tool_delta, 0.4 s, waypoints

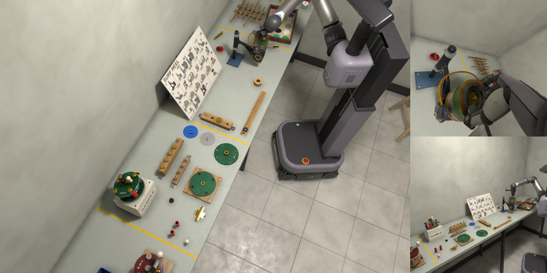R 305 1273 1348, 0 100 0, -8 0 100, 24, tips 13 14 91, 13 63 92, 5 37 55, -8 35 48. Base. Camera 1515, 0 87 50, 100 0 0

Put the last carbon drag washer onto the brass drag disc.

R526410462500500466501t500499500i500502499m500500507r500498508
